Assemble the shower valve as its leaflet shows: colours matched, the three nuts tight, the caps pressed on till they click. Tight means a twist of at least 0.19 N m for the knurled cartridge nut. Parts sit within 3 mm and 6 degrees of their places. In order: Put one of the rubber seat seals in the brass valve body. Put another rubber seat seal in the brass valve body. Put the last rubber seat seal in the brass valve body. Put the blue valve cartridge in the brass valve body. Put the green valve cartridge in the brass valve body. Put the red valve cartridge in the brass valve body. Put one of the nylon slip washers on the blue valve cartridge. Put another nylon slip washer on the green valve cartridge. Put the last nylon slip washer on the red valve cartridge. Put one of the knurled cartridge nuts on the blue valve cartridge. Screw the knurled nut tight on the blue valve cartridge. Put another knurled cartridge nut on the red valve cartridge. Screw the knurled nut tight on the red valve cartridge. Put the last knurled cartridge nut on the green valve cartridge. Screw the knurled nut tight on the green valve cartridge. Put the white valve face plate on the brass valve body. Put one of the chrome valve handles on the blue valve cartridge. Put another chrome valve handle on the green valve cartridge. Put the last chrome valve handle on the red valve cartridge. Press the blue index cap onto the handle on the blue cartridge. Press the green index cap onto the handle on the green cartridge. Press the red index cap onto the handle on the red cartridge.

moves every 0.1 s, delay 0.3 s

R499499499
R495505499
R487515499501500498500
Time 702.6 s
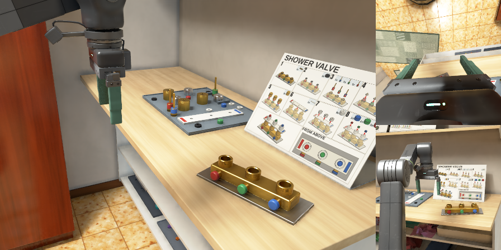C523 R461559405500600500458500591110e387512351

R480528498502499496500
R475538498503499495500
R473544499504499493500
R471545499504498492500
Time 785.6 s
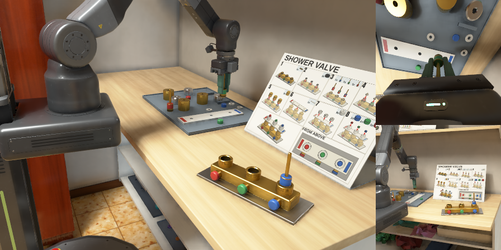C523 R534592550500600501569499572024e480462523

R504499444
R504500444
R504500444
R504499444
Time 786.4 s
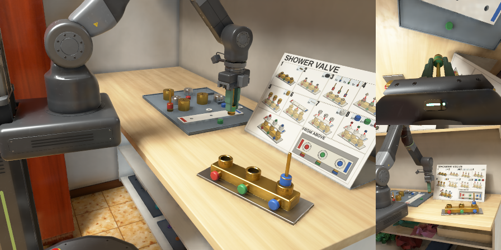C523 R537593502500600501569499572024e487456498

R504499445
R504499444
R505499444499499500500
R504498445
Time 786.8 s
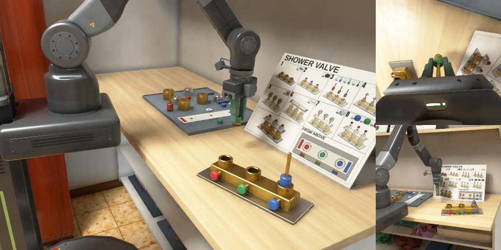C523 R538593478500600501569499572024e490455484

R504498445
R504498445
R504498446
R504498448
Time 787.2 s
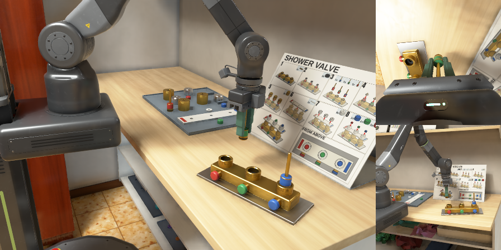C523 R540593453500600501569500573024e492457469

R503498456
R501499467
R500498483
R500498495
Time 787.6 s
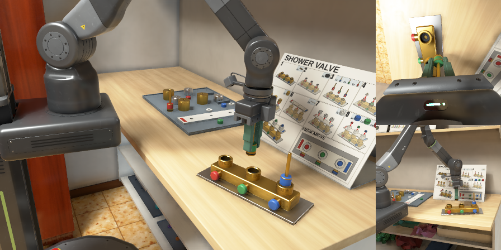C523 R541592430500600501569500573024e493459456

hold
R499499501500499500500
hold
hold
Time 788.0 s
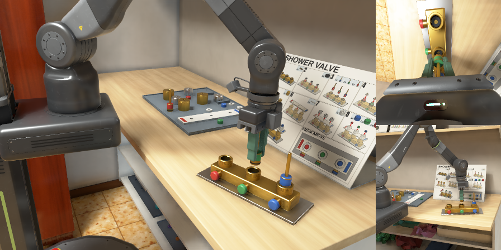C523 R542592423500600500569500573024e493460453

hold
hold
R498499502
R498499503
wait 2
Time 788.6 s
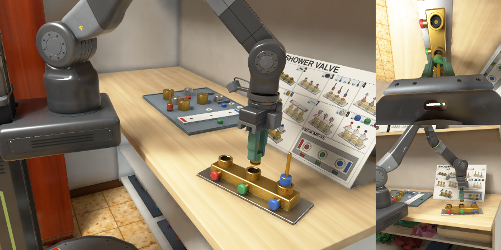C523 R542592424500600500568500573024e493460453

hold
R498506500
R498512500
R499514501
R499511501
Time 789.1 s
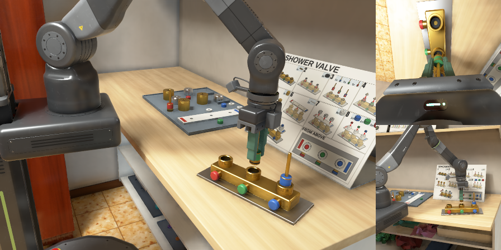C523 R541593424500600500568500573024e494461453

R499509501
R498508500
R499505500
hold
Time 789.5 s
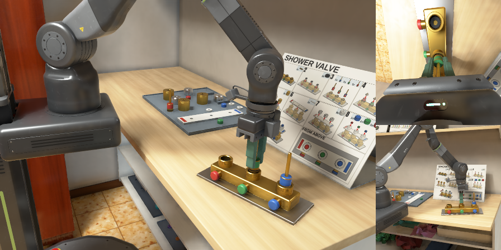C523 R541599424500600500568500573024e497464453

hold
R499500500500500499515
R499499500500500499513
hold
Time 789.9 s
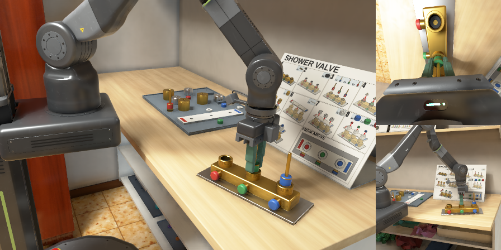C523 R541600424500600500568500573024e498465452

hold
hold
hold
hold
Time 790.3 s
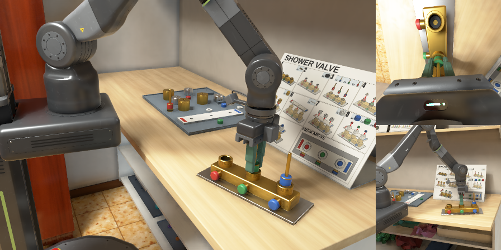C523 R541600424500600500568500573038e497465452

hold
R499489501
R497481503
R488483512
R478492522
R471498534
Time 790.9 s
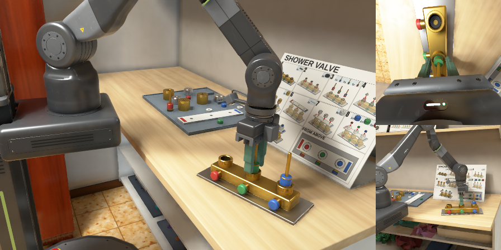C523 R541596424500600500568499573037e495462453

R469500543500499500500
R469501548
R471500549500499500500
R473499549
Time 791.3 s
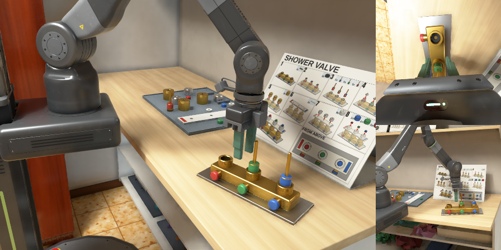C523 R531595438500600500568500574037e490456461

R473499550
R474498551500499500500
R475498551
R477497551501499500500
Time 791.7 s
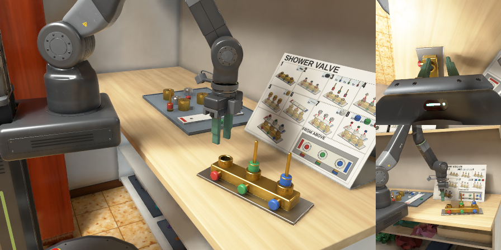C523 R521595457501600500567500574037e486451475

R477496551
R477495551501499501500
R478495552
R479495552
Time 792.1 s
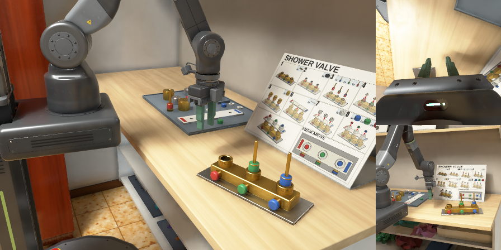C523 R511594479501600500566500575037e479448491

R479494552501499500500
R479494552
R479494552
R480493552
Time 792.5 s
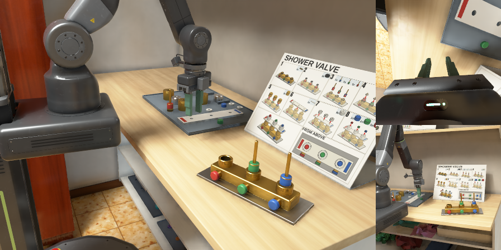C523 R503592502500600500565500576037e470446505

R480492552500499500500
R479493552
R479493552501499501500
R479493551
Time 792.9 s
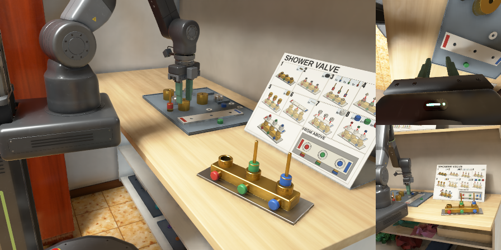C523 R493589528501600499564500576037e459445516

R480494549
R482499540
R486503528501499500500
R493503514
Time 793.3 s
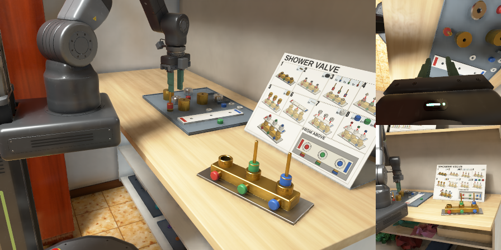C523 R486587547500600499564500577037e450446525

hold
hold
R500499499
hold
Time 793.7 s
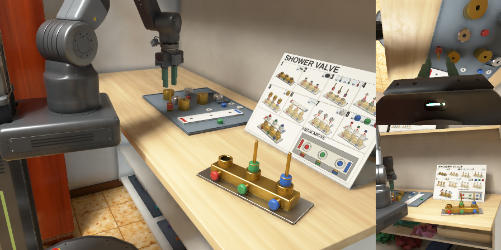C523 R481587558500600500563500578037e448447529

hold
R500499498
R501500497
hold
hold
